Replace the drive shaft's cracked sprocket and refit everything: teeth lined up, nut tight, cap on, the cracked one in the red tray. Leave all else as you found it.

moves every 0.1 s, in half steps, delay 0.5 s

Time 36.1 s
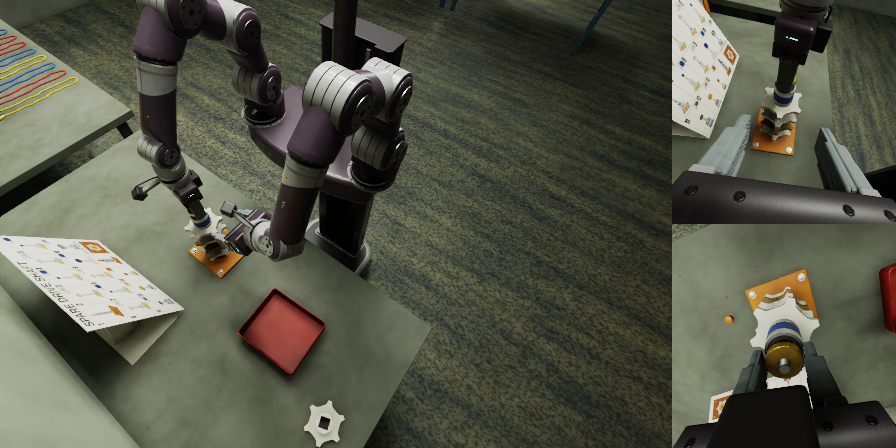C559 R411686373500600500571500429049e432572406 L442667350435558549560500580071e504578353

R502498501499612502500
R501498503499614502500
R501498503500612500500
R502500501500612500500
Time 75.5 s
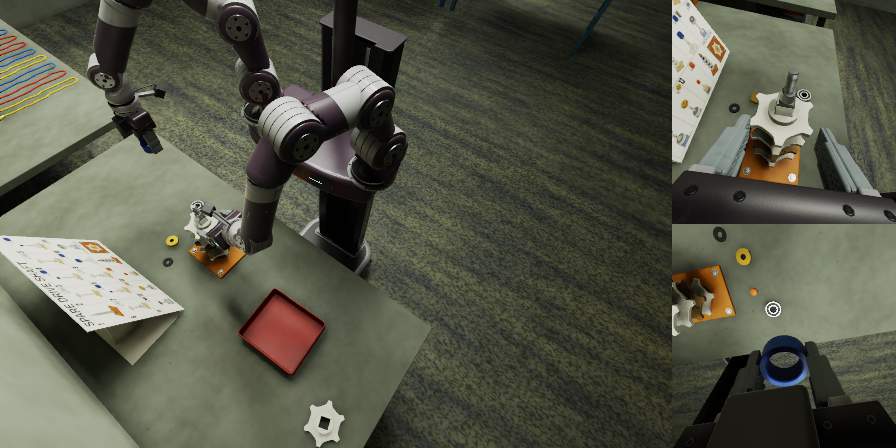C559 R373673420500600500420500560047e420566433 L423690365435558549560500580071e485595354

L456524538
L466522530
L479516518
L489510508
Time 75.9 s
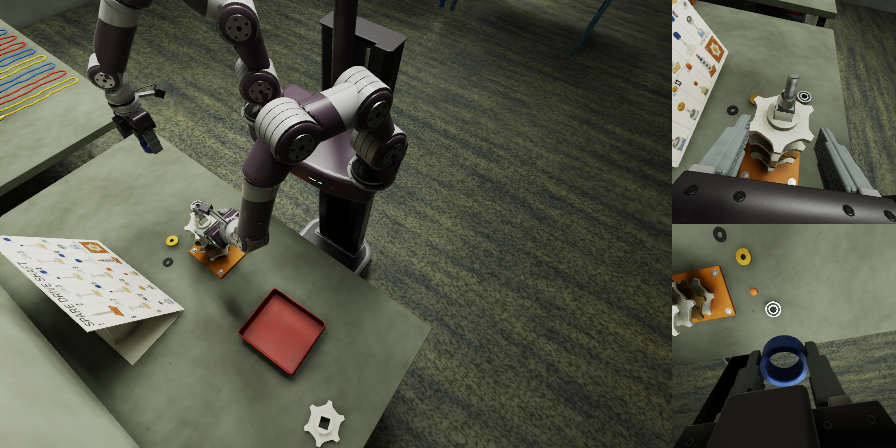C559 R374673420500600500420500560047e420566433 L419692367435558549560500580071e484596355

L497506505
L499504502
L501504503
hold
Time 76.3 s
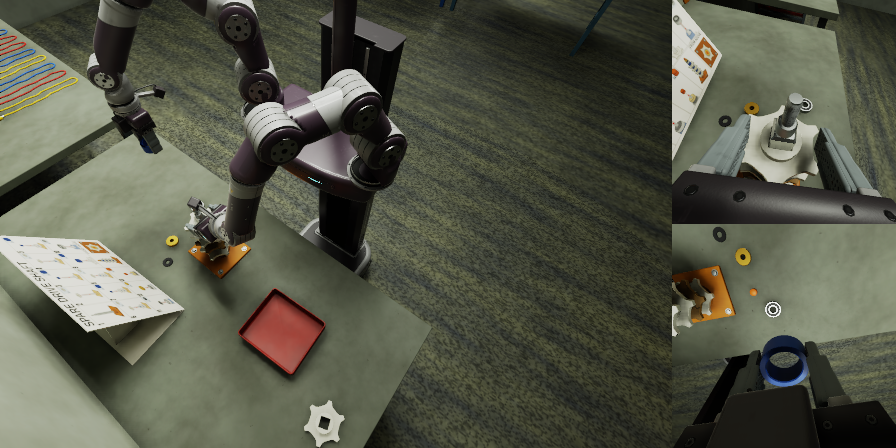C559 R373674420500600500420500560047e420566433 L410697374435558549560500580071e477602359

L502500501
hold
L503498499500500500460
L503498499500500500460
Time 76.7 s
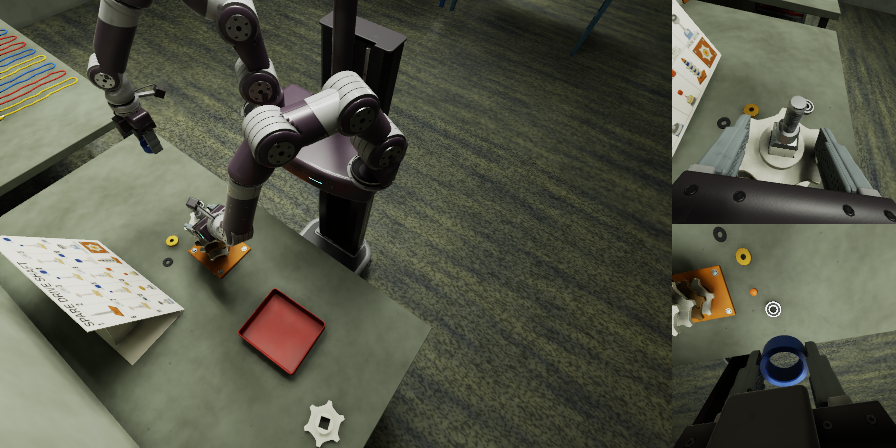C559 R374673420500600500420500560047e420566433 L409699375435557549560500580071e475604360

L504498502500500500460
L504498502499500502460
L502498501499500502490
L503498499500500500490
L503494499500500500490
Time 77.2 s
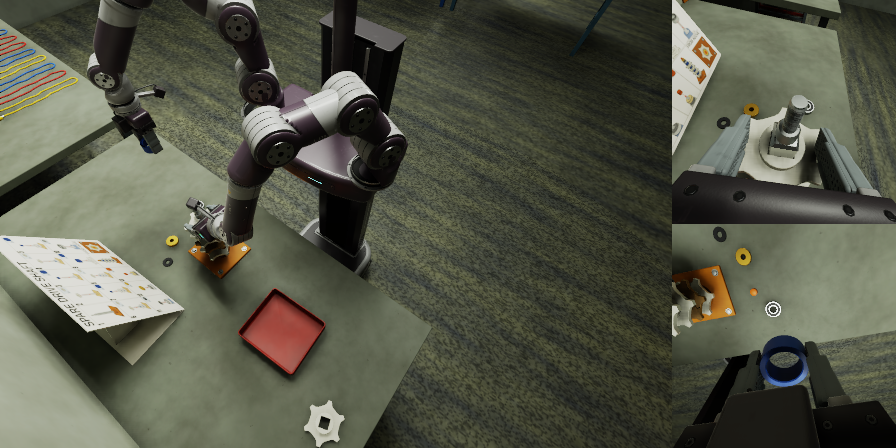C559 R373673420500600500420500560047e420566433 L409699375435557549560500580070e475605360

L502484501
L504470502
L504454502
L503440499
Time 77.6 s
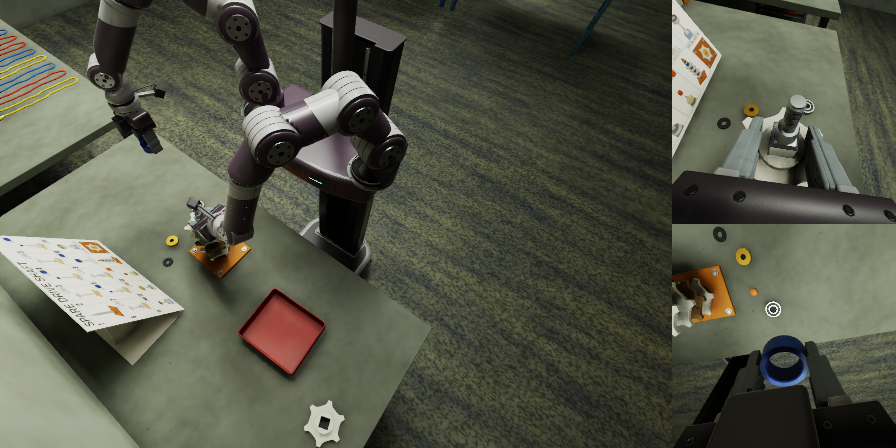C559 R373673420500600500420500560047e420566433 L409699375434557549560500580046e475605360

L503428499
L504424502
L504424502
L502436501
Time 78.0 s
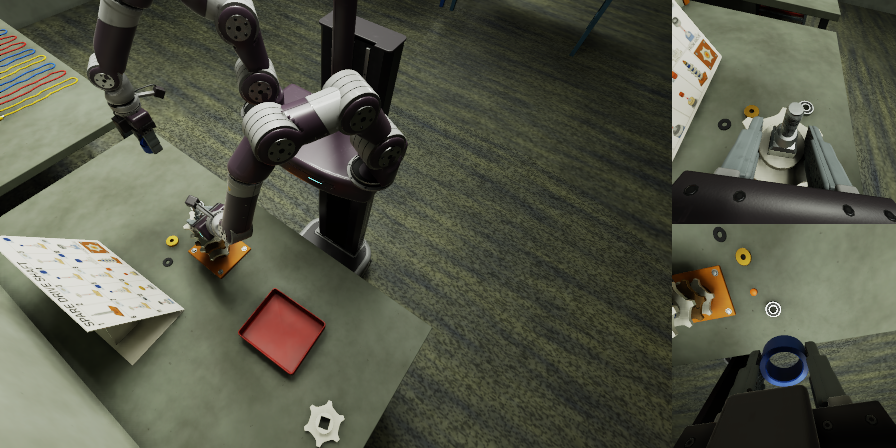C559 R373674420500600500420500560047e420566433 L409696375434557549560500580046e476602360

L502452501502500501500
L502472501
hold
hold
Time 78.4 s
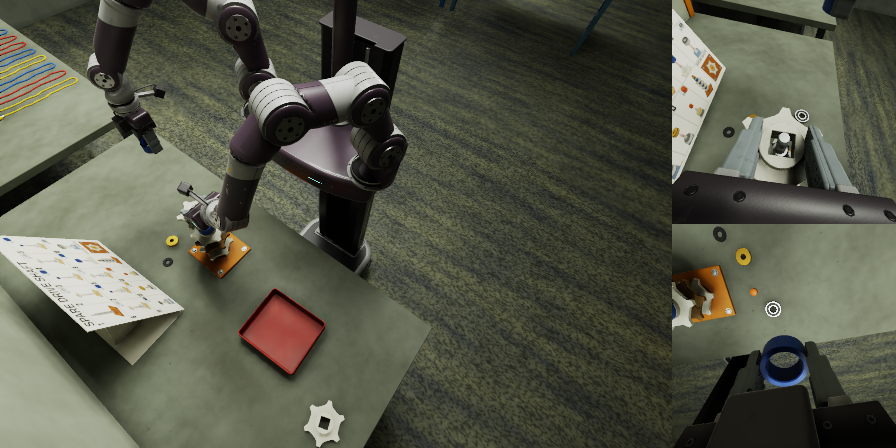C559 R373673420500600500420500560047e420566433 L409682375434558549560501580046e481591363

hold
L516492499500502500500
L534486500500506500500
L561482500500510500500
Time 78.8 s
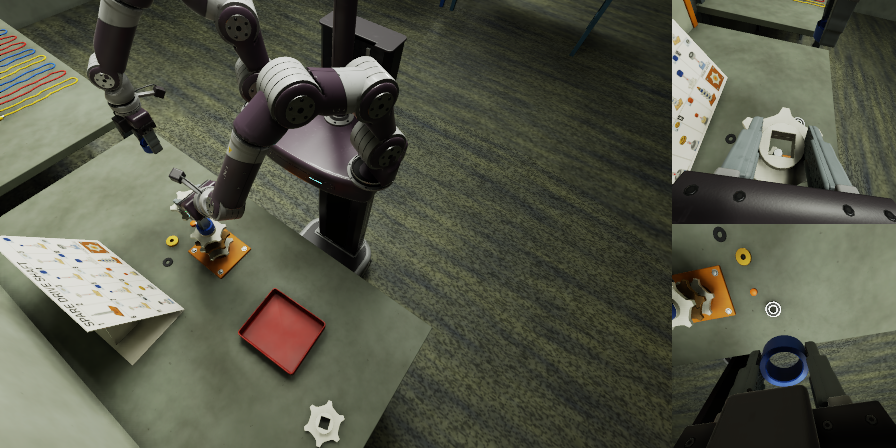C559 R373673420500600500420500560047e420566433 L409673375434557549560500580046e485584365

L584486499500516500500
L591516498500520500500
L586554500500524500500
L570586500500522500500
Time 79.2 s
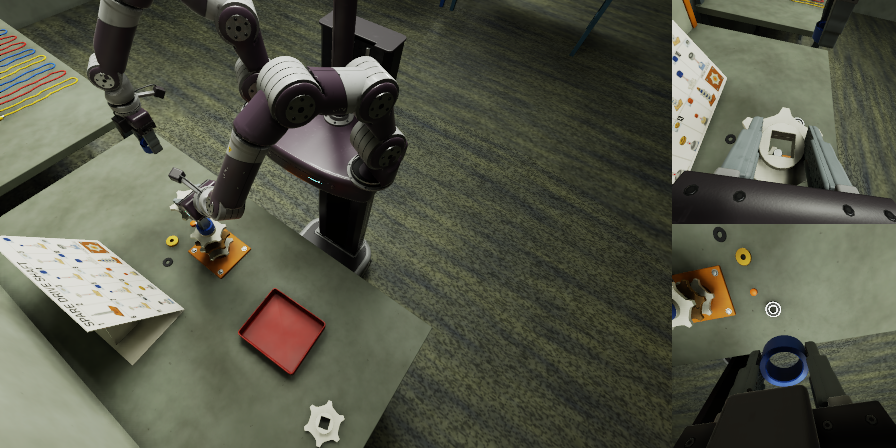C559 R373674420500600500420500560047e420566433 L410672375434557549560500580046e486584365

L555602499500520500500
L547608500499520497500
L546608502498520499500
L548606503498518499500
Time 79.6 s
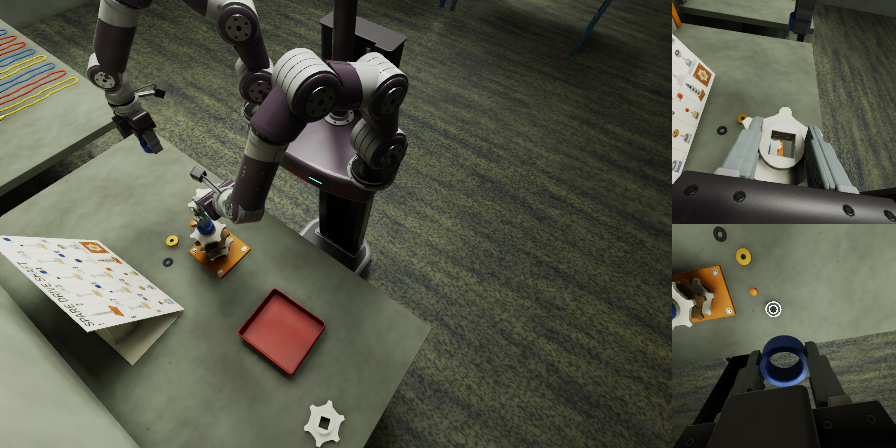C559 R374673420500600499420500560047e420566433 L425671374439557555568501574046e492581363

L549606501498516499500
L547606500498518499500
Re498502499 L546604499497518501500e499598477
Re499500497 L543602500497516501500e509600487
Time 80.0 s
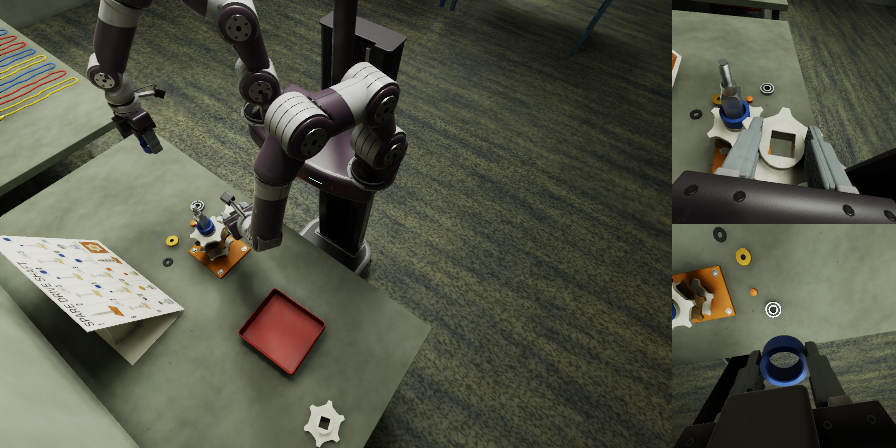C559 R373674420500600500420500560047e420566433 L437691374449557565579500562046e488595353

Re498498499 L540598501498516499500e513596493
Re498496499 L531584501498512499500e509582496
Re498496499 L521568499498506499500e505566498
L509550500
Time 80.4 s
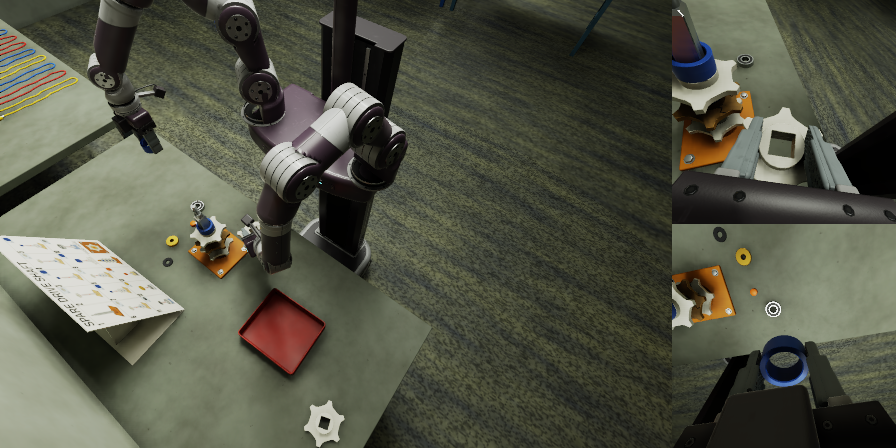C559 R374673420500600499420500560047e420566433 L446714374459557571586500550046e484615345

L503534499
L502520501
L502510501
L502506501
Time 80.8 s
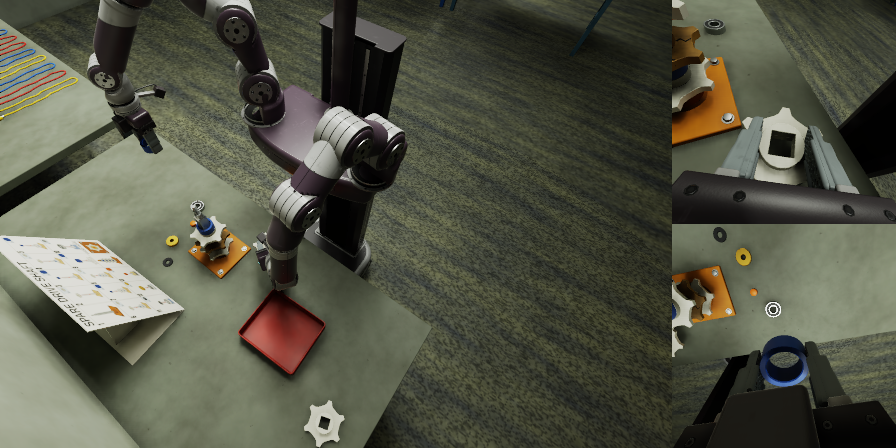C559 R374673420500600500420500560047e420566433 L454735374467557575592500540046e486635342

hold
hold
R501498498
hold
